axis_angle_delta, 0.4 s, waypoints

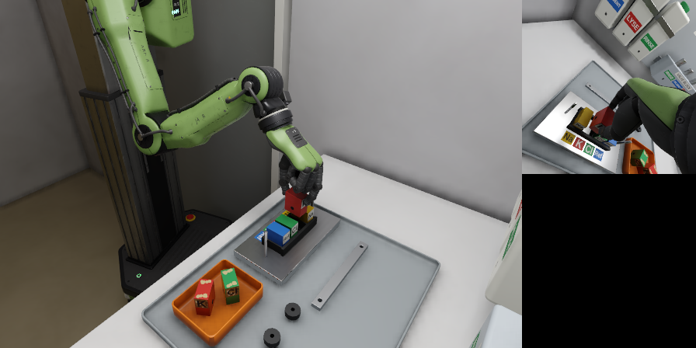R 560 -296 116, -4 -13 -99, 96 -29 0, 21, tips 15 22 124, 15 71 125, 6 45 63, -10 44 56. Camera 709 -832 537, -32 76 -56, 92 39 0

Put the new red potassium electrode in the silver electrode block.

position: 0.0 -0.1 -2.1; rotation: -0.37 -0.15 0.92 3.5; gripper: 0.6; thumb: 0.1 2.2 -0.6; index: 0.3 -2.3 -0.7; middle: 0.0 0.0 0.0; ring: 0.0 0.0 0.0
